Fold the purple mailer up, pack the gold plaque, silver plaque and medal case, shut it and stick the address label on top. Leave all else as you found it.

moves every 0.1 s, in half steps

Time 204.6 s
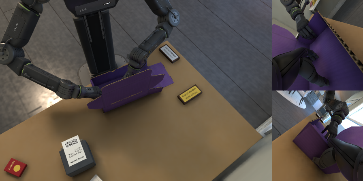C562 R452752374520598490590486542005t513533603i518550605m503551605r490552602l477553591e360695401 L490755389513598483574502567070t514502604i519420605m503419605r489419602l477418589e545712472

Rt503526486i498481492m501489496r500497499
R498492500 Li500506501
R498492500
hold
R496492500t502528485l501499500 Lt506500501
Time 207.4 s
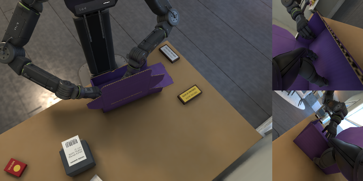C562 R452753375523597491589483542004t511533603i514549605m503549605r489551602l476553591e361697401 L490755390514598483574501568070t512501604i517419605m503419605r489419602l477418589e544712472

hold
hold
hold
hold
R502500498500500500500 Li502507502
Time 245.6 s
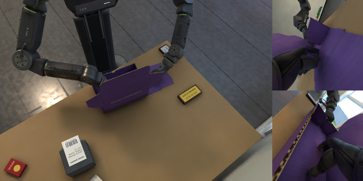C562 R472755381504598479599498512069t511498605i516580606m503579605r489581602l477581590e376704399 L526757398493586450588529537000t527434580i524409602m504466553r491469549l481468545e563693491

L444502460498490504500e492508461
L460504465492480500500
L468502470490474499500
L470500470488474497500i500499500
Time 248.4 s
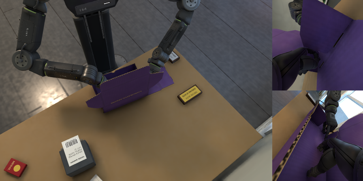C562 R472755381504598479599499512069t511498605i516581606m503579605r489581602l477581590e376704399 L513757388501583444580533550000t527434580i522411603m504466553r491469549l481468545e565685474

L538510534512526503500i500501500
L548504535508524500500i501500500e479556579
L556500536506524500500i501498499
L574496537500518496500i502497499
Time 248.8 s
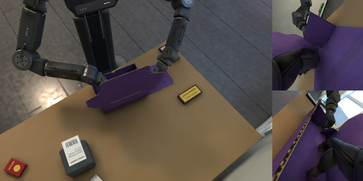C562 R472755381504598479599499512069t511498605i516581606m503579605r489581602l477581590e376704399 L522757395494586449587530539000t527434580i523411603m504466553r491469549l481468545e562696488

L594496538494510494500i501497499
L600490536498508496500i501498499
L594478534512512505500
L582464535525512510500
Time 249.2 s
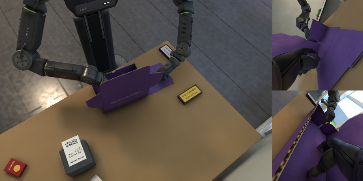C562 R472755381504598479599498512069t511498605i516580606m503579605r489581602l477581590e376704399 L538755401491586451590529534000t527434580i524408602m504466553r491469549l481468545e563694495

L571454545533510510500
L567446558538502506500e533432518
L562442574540496500500e534418534
L526456564536492496500
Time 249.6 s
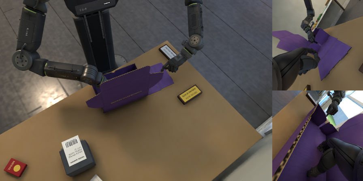C562 R472755381504598479599498512069t511498605i516580606m503579605r489581602l477581590e376704399 L549746413488594470589524539000t527434580i524408602m504466553r491469549l481468545e568683498

L468484530530490496500
L436506502520492497500
L446510491
hold
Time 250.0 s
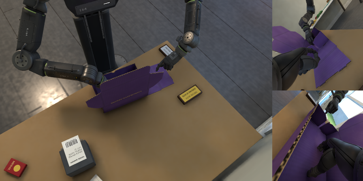C562 R472755381504598479599498512069t511498605i516580606m503579605r489581602l477581590e376704399 L542746415490597480588518544000t527434580i524408602m504466553r491469549l481468545e569680499

L492502498502500500500
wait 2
L500500498
Lt500506507i498500501m500500501
Lt498523519i495501501m501499503r500499501l500500501
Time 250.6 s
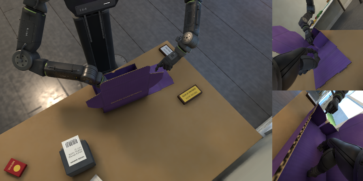C562 R472755381504598479599498512069t511498605i516580606m503579605r489581602l477581590e376704399 L541746415490598480588518545000t527436581i524408602m504466554r491469549l481468545e569680499

Lt492552526i492502502m501498506r500499503l501500501
Lt488560518i493503502m501499505r500498505l501499502
Lt488552505i494503501m500498506l501500502
Lt492531496r500499503
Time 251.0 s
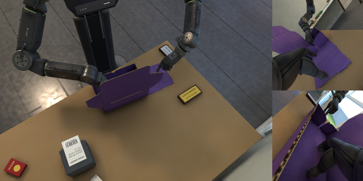C562 R472755381504598479599498512069t511498605i516580606m503579605r489581602l477581590e376704399 L541746415490598480588518545046t517496607i515410604m505465560r491467554l482468547e569680499

Ll500500501
Ll500500501
hold
Lt500501500l501499501
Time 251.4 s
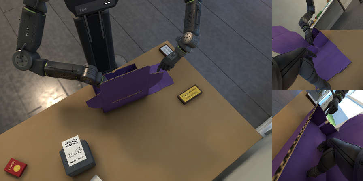C562 R472755381504598479599498512069t511498605i516580606m503579605r489581602l477581590e376704399 L541746415490598480588518545061t513511603i513411604m505464562r491466555l482468549e569680499

hold
hold
Ll500500501
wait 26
L506510500504498498500t500491500i500509499
L514520501506496498500t500487497i500515492
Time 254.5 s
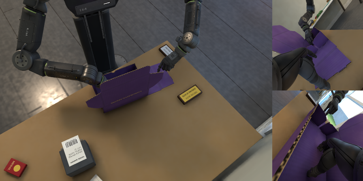C562 R472755381504598479599498512069t511498605i516580606m503579605r489581602l477581590e376704399 L541747415491598481588517545052t513505603i513418604m505464562r491466555l482467550e569680499

L518528503508494497500t500484490i500516487
L520530503508492497500t500487488i500511489
L512528503506494498500t500490491i500503495
L506526500t500497496i500504499
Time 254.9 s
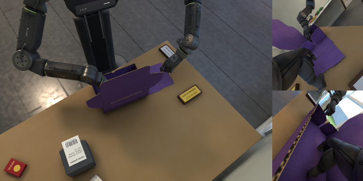C562 R472755381504598479599498512069t511498605i516580606m503579605r489581602l477581590e376704399 L544752416493599485586514549029t513489592i513432592m505464562r491466555l482467550e569682498

L500522498t500498498
L498522498t500497499i500502499
L498522498t500498500i500501500
L498522498t500499500
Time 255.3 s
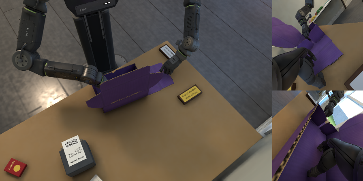C562 R472755381504598479599498512069t511498605i516580606m503579605r489581602l477581590e376704399 L544755416492599485586514549025t513487591i513434591m505464562r491466555l482467550e568684497

L498518498
L498514498
L498512498
L498512498
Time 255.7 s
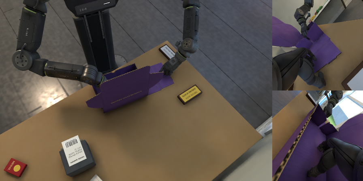C562 R472755381504598479599498512069t511498605i516580606m503579605r489581602l477581590e376704399 L544758415493599485586514549025t513487591i513435592m505464562r491466555l482467550e568685497

hold
hold
hold
L492502496
L487502491
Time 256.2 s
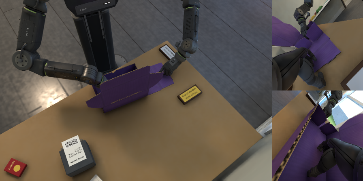C562 R472755381504598479599498512069t511498605i516580606m503579605r489581602l477581590e376704399 L544758415493599485586514549025t513487590i513435592m505464562r491466555l482467550e567686496

L481502489
L481504489
hold
hold
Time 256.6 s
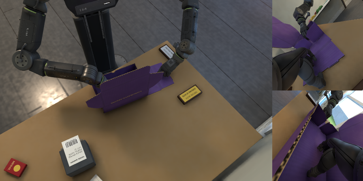C562 R472755381504598479599498512069t511498605i516580606m503579605r489581602l477581590e376704399 L541758414493599485586514549025t513487590i513435592m505464562r491466555l482467550e567686495

hold
hold
L496504498
L494504496
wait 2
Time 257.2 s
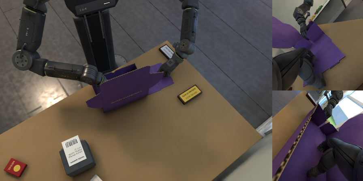C562 R472755381504598479599498512069t511498605i516580606m503579605r489581602l477581590e376704399 L540758414493599485586513549026t513488591i513435592m505464562r491466555l482467550e567686495

L496504498t501499500
hold
Lt501498500
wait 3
Lt502497500
hold
L496502498
L496500498
L496496498
L496494498
L494492498t501496500
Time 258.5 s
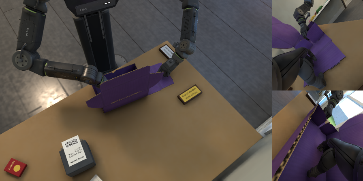C562 R473755381504598479599498512069t511498605i516580606m503579605r489581602l477581590e376704399 L540758414493599485586514549026t514488591i513435592m505464562r491466555l482467550e567686495

L494490496500500502500t501496499
L494488496498500504500
L492486496498500506500t502495498
L490484495498500506500
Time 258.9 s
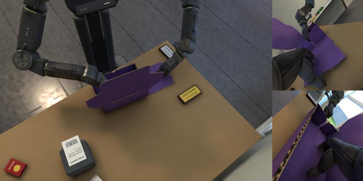C562 R473755381504598479599498512069t511498605i516580606m503579605r489581602l477581590e376704399 L540755414491598484586516549027t514489591i513435592m505464562r491466555l482467550e567686496

Rt502508501 L488482495498500506500t502494498
L486480493498500506500
L486478493498500506500t502493497
L482474493498500508500
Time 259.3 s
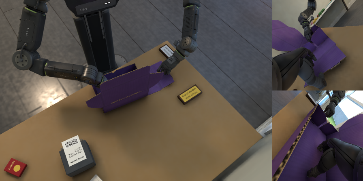C562 R473755381505598479599498512069t511498605i516579606m503579605r489581602l477581590e376704399 L539752413488598483585519549027t514488591i513435592m505464562r491466555l482467550e568685497

L479468491t503493497
L473464488498500508500t502493497
Rt502506501i502499500 L471460486t502494497
L469462486498500508500
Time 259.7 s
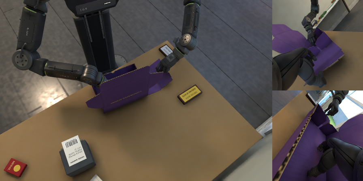C562 R473755381505598479599498512068t510499605i516579606m503579605r489581602l477581590e376704399 L536745412485597481585522548023t515484589i513435592m505464562r491466555l482467550e569683497

Rt502505501 L469464486498500508500t502496498
Rt502504500i502500500m500501500 L477474489t502498499
Rt502503500 L486484493t500501501
Rt502501500 Lt498504503
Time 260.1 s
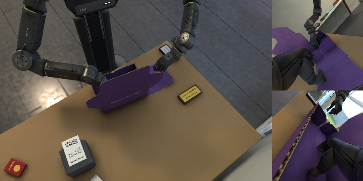C562 R472755381504598479599499512068t511500604i516580605m503580605r489581602l477581590e376704399 L533741410482596481584525548021t516483589i513435592m505464562r491466555l482467550e569682497

Ri502500500 L498498498t497505503
Lt498503501
Rt502500501m500501500
L502502500
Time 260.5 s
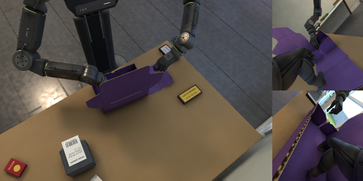C562 R473755381504598479599499512068t511499605i516579605m503580605r489581602l477581590e376704399 L533741410482596480584525548025t514486590i513435592m505464562r491466555l482467550e569682497

Rt502500500 L514508505502500498500
L527514512502500496500
Rt502502500i501500501 L539520514502500494500
Rt502501500 L541524517502500492500
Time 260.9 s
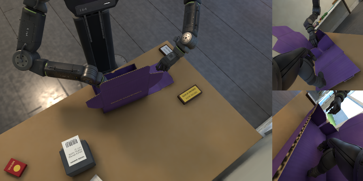C562 R473755381504598479599499512069t511499605i516579605m503580605r489581602l477581590e376704399 L536743412484597481584524548025t514486590i513435592m505464562r491466555l482467550e569682498

L541542517505500488500
L535558514507500486500
Rt502500500i502501500 L521566509507500488500
L508564502505500490500
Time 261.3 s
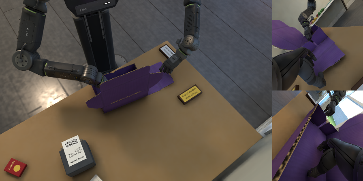C562 R473755381504598479599498512069t511499604i516579606m503580605r489581602l477581590e376704399 L543751415490598484586517549025t514486590i513435592m505464562r491466555l482467550e568684498

L494550498
L488534495502500494500
L483518491
L479506489
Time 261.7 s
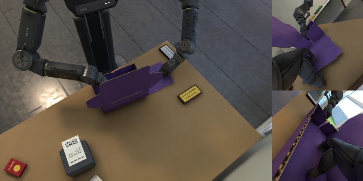C562 R473755381504598479599498512069t511499604i516579605m503580605r489581602l477581590e376704399 L542758414493599486586513549025t514486590i513435592m505464562r491466555l482467550e567687496

L475502488
L475500488
L479492491500500502500t499499500
L481482491498500504500
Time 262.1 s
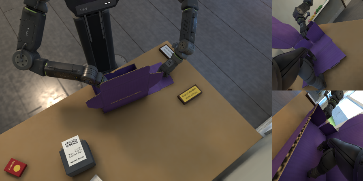C562 R473755381505598479599498512069t510497604i516578606m503580605r489581602l477581590e376704399 L539758413493599486586513549029t513491592i513435592m505464562r491466555l482467550e567688495

L483474491498500506500t500496499
L483470491498500506500t500494498
L479464491495500510500t500493498
L473456486495500514500t500492497e506488502
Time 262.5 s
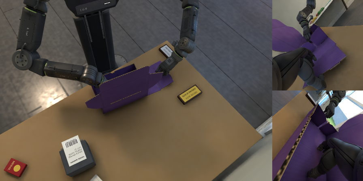C562 R473755381505598479599497512069t510497604i515577606m503580605r489581602l477581590e375704399 L537752412490598484585517549029t513491591i513435592m505464562r491466555l482467550e567686496

L465452484493500516500t501491497
L457452479493500516500t501491497
L457460479495500514500
L469458484
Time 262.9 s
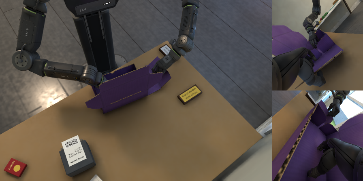C562 R472755381505598479599498512069t511498604i515578606m503580605r489581602l477581590e375705399 L531745409483597481584525548021t514483589i513435592m505464562r491466555l482467550e568685496

L475460488498500506500
L475462488t500500501
L471466486t501501501
L467468484t500502501
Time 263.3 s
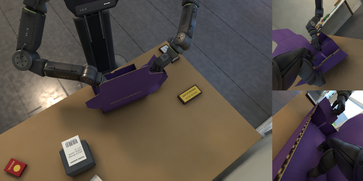C562 R472755381505598479599498512069t511498604i515578606m503580605r489581602l477581590e376705399 L526737407480596480583527548022t514484589i513435592m505464562r491466555l482467550e568684495

L465468484t500502501
L465470484t500502501
L463474482
L463478482t500501501
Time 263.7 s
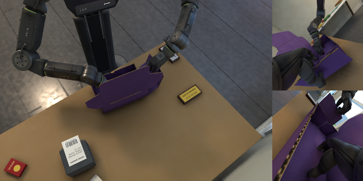C562 R472755381505598479599498512069t511498604i515578606m503580605r489581602l477581590e376705399 L520732404480596480583527548024t514486590i513435592m505464562r491466555l482467550e568683492

L461482482t499501500
L459482481
L453486479e496504470
L451490475
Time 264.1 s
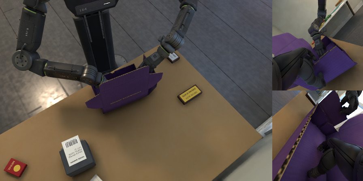C562 R472755381505598479599498512069t511498604i515578606m503580605r489581602l477581590e376705399 L513729401481596480583527548027t513488591i513435592m505464562r491466555l482467550e568684488

L461496482
L477502489
Lt501497499l500500499
Lt501496499
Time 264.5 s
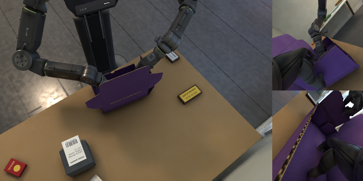C562 R472755381505598479599498512069t510498604i515578606m503580605r489581602l477581590e376704399 L510728399481596480584526548028t513490591i513435592m505464562r491466555l482467550e567684484

hold
Lt502495499l500501499
Lr500500501
L514508505500498506500t502495499
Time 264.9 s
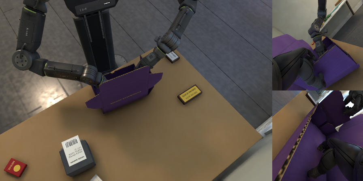C562 R472755381505598479599498512069t510498604i515578606m503580605r489581602l477581590e376704399 L510728399482596480584526548027t513489591i513435592m505464562r491466555l482467550e567684484

L545508519498498508500t502494499
L572504533494500508500l501501500
L588498542484502505500t502496499
L591496544478502501500
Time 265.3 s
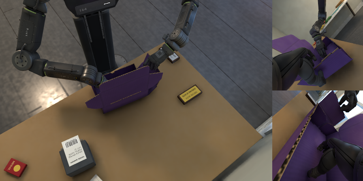C562 R472755381505598479599498512069t511498604i515578606m503580605r489581602l477581590e376704399 L519728404478595476583531546022t515484590i513435592m505464563r491466556l483468550e569682493

L591498544476500499500
L592502542480498497500t499502501
L592506540486494497500t498503501
L592516540490492497500t498503501
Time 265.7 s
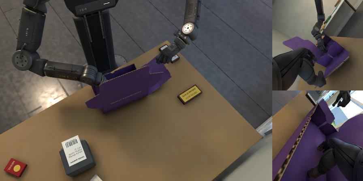C562 R472755381505598479599498512069t511498604i515578606m503580605r489581602l477581590e376704399 L535728411480591464583535543023t514485590i513435592m505464563r492466556l483468550e570676505

L590526538492492500500
L584538539492492501500
L575546543492494505500e497494522
L556544538494496506500e497498514
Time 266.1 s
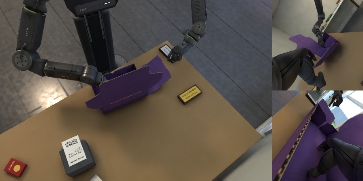C562 R472755381505598479599498512069t511498604i515578606m503580605r489581602l477581590e376704399 L551734419480588458580540545025t513486591i513435592m505464563r492466556l483468550e570673511

L533528524496498504500e500498504
hold
hold
hold
hold
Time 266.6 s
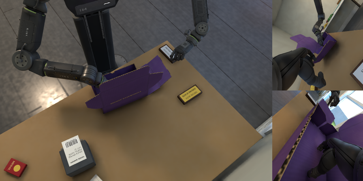C562 R473755381505598479599498512069t511498604i515578606m503580605r489581602l477581590e376704399 L554737421479588456580541545025t513486591i513435592m505464563r492466556l483468550e570673511

Lt500501501i500499502
Lt501504507i500494508m500499510r500501504l500500501
Lt501512512i502485512m499490527r500500519l501503510
Lt500519511i503482510m498465539r498481541l499492532
Lt500519505i504487504m499454531r498454541l494465539
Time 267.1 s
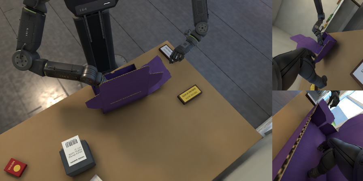C562 R473755381505598479599498512069t511498604i515578606m503580605r489581602l477581590e376704399 L554737421479588456580541545050t514498603i514419604m504453592r491465579l483470564e570673511

Li503495501m500463514r497446524l492448525
Lt499505499i502496499m500480501r500463505l495457505
Lt499502500m500489499r500483498l499479495
Lt499501500l501490495
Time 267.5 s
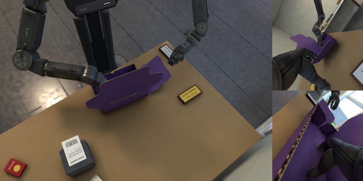C562 R473755381505598479599498512069t511498604i515578606m503580605r489581602l477581590e376704399 L554737421479588456580541545081t513510603i518413605m504414605r489412603l476418589e570673511

Ll500494497
hold
hold
hold
